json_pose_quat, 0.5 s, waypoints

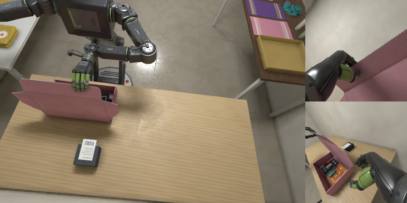R 522 -366 265, -32 69 -65, 91 42 -1, 55, tips 15 12 124, 21 82 125, 4 82 125, -12 83 122, -28 85 109. L 541 73 354, 84 -1 -54, -54 2 -84, 1, tips 15 -37 124, 21 -55 125, 4 -52 126, -13 -53 122, -28 -60 110. Base. Camera 910 390 1082, -43 5 -90, -8 99 10
{"right": {"position": [0.522, -0.366, 0.265], "rotation": [0.353, -0.492, -0.764, -0.224], "gripper": 0.055, "thumb": [0.015, 0.012, 0.124], "index": [0.021, 0.082, 0.125], "middle": [0.004, 0.082, 0.125], "ring": [-0.012, 0.083, 0.122], "little": [-0.028, 0.085, 0.109]}, "left": {"position": [0.541, 0.073, 0.354], "rotation": [0.337, -0.614, 0.628, -0.340], "gripper": 0.001, "thumb": [0.015, -0.037, 0.124], "index": [0.021, -0.055, 0.125], "middle": [0.004, -0.052, 0.126], "ring": [-0.013, -0.053, 0.122], "little": [-0.028, -0.060, 0.110]}, "base": [0.000, 0.000, 0.000]}

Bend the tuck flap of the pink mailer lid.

{"right": {"position": [0.524, -0.366, 0.264], "gripper": 0.056, "thumb": [0.015, 0.011, 0.124]}, "left": {"position": [0.545, 0.073, 0.354], "rotation": [0.334, -0.616, 0.631, -0.334], "gripper": 0.000, "thumb": [0.017, -0.048, 0.121], "index": [0.020, -0.049, 0.123], "middle": [0.004, -0.048, 0.124], "ring": [-0.012, -0.047, 0.119], "little": [-0.027, -0.055, 0.109]}}
